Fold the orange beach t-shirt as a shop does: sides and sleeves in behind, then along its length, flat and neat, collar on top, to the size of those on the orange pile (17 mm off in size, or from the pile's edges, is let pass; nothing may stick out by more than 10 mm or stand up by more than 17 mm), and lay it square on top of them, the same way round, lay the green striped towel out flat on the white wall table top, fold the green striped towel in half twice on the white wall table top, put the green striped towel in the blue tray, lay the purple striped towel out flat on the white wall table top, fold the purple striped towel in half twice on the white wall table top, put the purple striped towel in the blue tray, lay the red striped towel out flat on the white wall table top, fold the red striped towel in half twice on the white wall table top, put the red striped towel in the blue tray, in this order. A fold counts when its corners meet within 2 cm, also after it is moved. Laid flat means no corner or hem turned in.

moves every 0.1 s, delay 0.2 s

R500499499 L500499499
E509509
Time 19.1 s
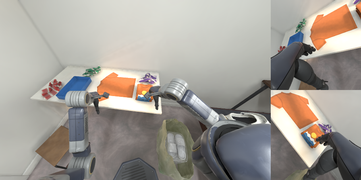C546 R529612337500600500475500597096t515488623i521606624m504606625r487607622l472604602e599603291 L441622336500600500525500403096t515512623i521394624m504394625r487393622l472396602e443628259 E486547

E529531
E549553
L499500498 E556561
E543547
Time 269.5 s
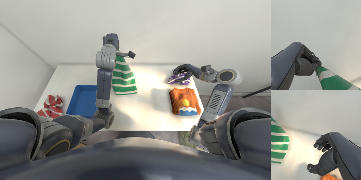C562 R565614339441581506502493600051t515514624i521580625m504580625r487580622l473582609e581624252 L474585373497579562503562422000t513450621i522450626m501450627r487453622l473451609e459624275 E500562

R487503512502504508500 L503470504506503500500
R489503508502503506500 L502477503505502500500
R492502505501503504500 L501483502503501500500
L501491500
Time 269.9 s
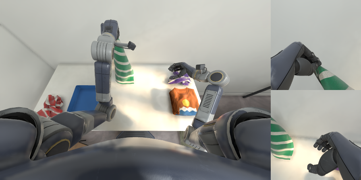C562 R558616346431572512508491599051t515514624i521580625m504580625r487580622l473582609e576626252 L476571376500572569500569428000t513450621i522450626m501450627r487453622l473451609e461619283 E500562

hold
R499499499501500500500 L500500499501500500500
hold
hold
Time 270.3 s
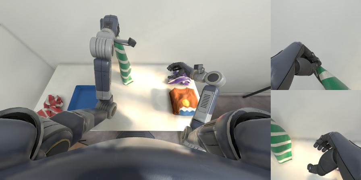C562 R557616347430570514511491599051t515514624i521580625m504580625r487580622l473582609e574627251 L477568377500571570499570429000t513450621i522450626m501450627r487453622l473451609e462618286 E500562

hold
hold
L499499498
hold
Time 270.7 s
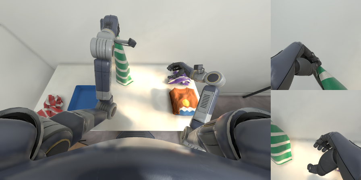C562 R557616347430570514511490599051t515514624i521580625m504580625r487580622l473582609e573627251 L477568377500571571499571429000t513450621i522450626m501450627r487453622l473451609e462618286 E500562

hold
hold
hold
hold
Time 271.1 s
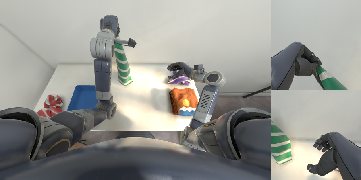C562 R557616347430570514511490599051t515514624i521580625m504580625r487580622l473582609e573627251 L477568377500571571499571429000t513450621i522450626m501450627r487453622l473451609e462618286 E500562

hold
hold
hold
hold
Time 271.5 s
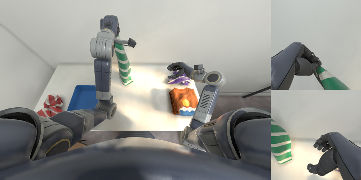C562 R557616347430570514511490599051t515514624i521580625m504580625r487580622l473582609e573627251 L477568377500571571499571429000t513450621i522450626m501450627r487453622l473451609e462618286 E500562

hold
hold
hold
hold
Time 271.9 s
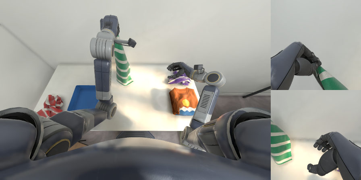C562 R557616347430570514511490599051t515514624i521580625m504580625r487580622l473582609e573627251 L477568377500571571499571429000t513450621i522450626m501450627r487453622l473451609e462618286 E500562

hold
hold
hold
hold
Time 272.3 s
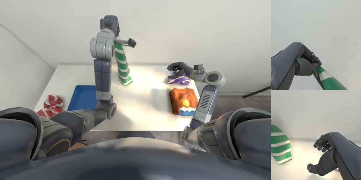C562 R557616347430570514511490599051t515514624i521580625m504580625r487580622l473582609e573627251 L477568377500571571499571429000t513450621i522450626m501450627r487453622l473451609e462618286 E500562

hold
hold
hold
hold
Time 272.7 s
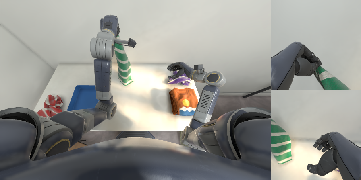C562 R557616347430570514511490599051t515514624i521580625m504580625r487580622l473582609e573627251 L477568377500571571499571429000t513450621i522450626m501450627r487453622l473451609e462618286 E500562

hold
hold
hold
hold
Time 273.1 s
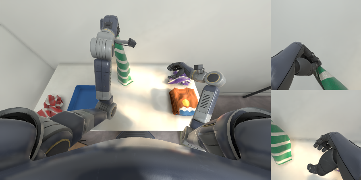C562 R557616347430570514511490599051t515514624i521580625m504580625r487580622l473582609e573627251 L477568377500571571499571429000t513450621i522450626m501450627r487453622l473451609e462618286 E500562

hold
hold
hold
hold
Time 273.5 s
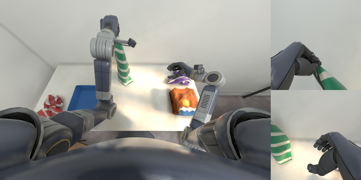C562 R557616347430570514511490599051t515514624i521580625m504580625r487580622l473582609e573627251 L477568377500571571499571429000t513450621i522450626m501450627r487453622l473451609e462618286 E500562

hold
hold
hold
hold
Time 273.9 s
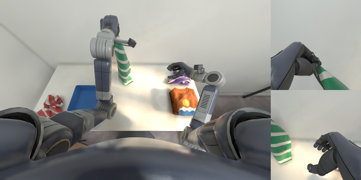C562 R557616347430570514511490599051t515514624i521580625m504580625r487580622l473582609e573627251 L477568377500571571499571429000t513450621i522450626m501450627r487453622l473451609e462618286 E500562

hold
hold
hold
hold
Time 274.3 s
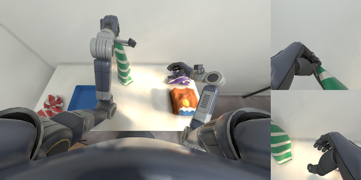C562 R557616347430570514511490599051t515514624i521580625m504580625r487580622l473582609e573627251 L477568377500571571499571429000t513450621i522450626m501450627r487453622l473451609e462618286 E500562

hold
hold
hold
hold
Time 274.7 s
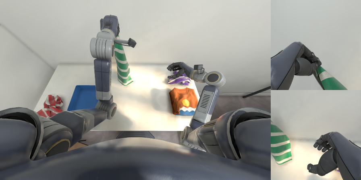C562 R557616347430570514511490599051t515514624i521580625m504580625r487580622l473582609e573627251 L477568377500571571499571429000t513450621i522450626m501450627r487453622l473451609e462618286 E500562

hold
hold
hold
hold
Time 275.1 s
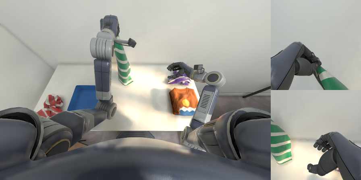C562 R557616347430570514511490599051t515514624i521580625m504580625r487580622l473582609e573627251 L477568377500571571499571429000t513450621i522450626m501450627r487453622l473451609e462618286 E500562

hold
hold
hold
hold
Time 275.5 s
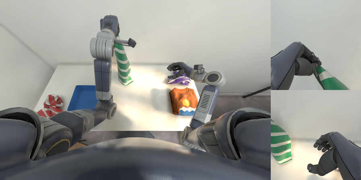C562 R557616347430570514511490599051t515514624i521580625m504580625r487580622l473582609e573627251 L477568377500571571499571429000t513450621i522450626m501450627r487453622l473451609e462618286 E500562

hold
hold
hold
hold
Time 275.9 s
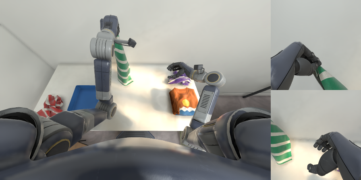C562 R557616347430570514511490599051t515514624i521580625m504580625r487580622l473582609e573627251 L477568377500571571499571429000t513450621i522450626m501450627r487453622l473451609e462618286 E500562

hold
hold
hold
hold
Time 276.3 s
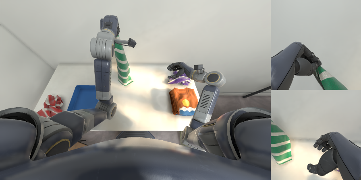C562 R557616347430570514511490599051t515514624i521580625m504580625r487580622l473582609e573627251 L477568377500571571499571429000t513450621i522450626m501450627r487453622l473451609e462618286 E500562

hold
hold
hold
hold
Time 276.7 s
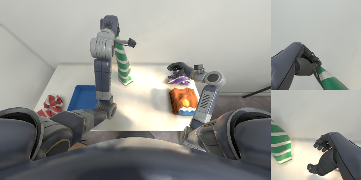C562 R557616347430570514511490599051t515514624i521580625m504580625r487580622l473582609e573627251 L477568377500571571499571429000t513450621i522450626m501450627r487453622l473451609e462618286 E500562

hold
hold
hold
hold
hold
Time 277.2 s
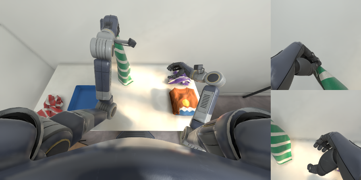C562 R557616347430570514511490599051t515514624i521580625m504580625r487580622l473582609e573627251 L477568377500571571499571429000t513450621i522450626m501450627r487453622l473451609e462618286 E500562

L499499498500503500500
L500498497500505500500
L500497496500508499500
L500496496500510499500
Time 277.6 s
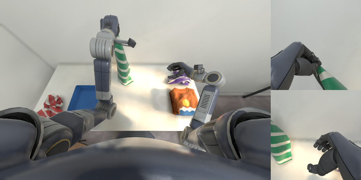C562 R557616347430570514511490599051t515514624i521580625m504580625r487580622l473582609e573627251 L477568377501571571498571429000t513450621i522450626m501450627r487453622l473451609e462618286 E500562

L500496496500512500500
L501496495500513500500
L501496495500514500500m504513493
L501496495500514500500
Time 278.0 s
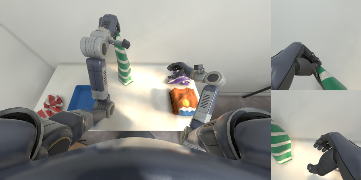C562 R557616347430570514511490599051t515514624i521580625m504580625r487580622l473582609e573627251 L478567376512571570488571430000t513450621i522450626m501450627r487453622l473451609e459618287 E500562

L502496495500514500500
L502496495500514499500
L502497496500514499500
L502497496500514500500
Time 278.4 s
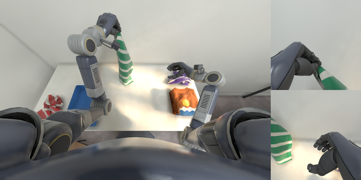C562 R557616347430570514511490599051t515514624i521580625m504580625r487580622l473582609e573627251 L479566374526571566474571434000t513450621i522450626m501450627r487453622l473451609e455617289 E500562

L502497496500514500500
L502498495500514500500
L503498496500514500500
L503498496500514500500
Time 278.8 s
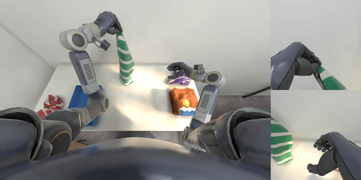C562 R557616347430570514511490599051t515514624i521580625m504580625r487580622l473582609e573627251 L481565372539571559461571441000t513450621i522450626m501450627r487453622l473451609e452615293 E500562

L503498496500514500500
L503498496500514499500
L503498496500514499500
L503498496500514500500
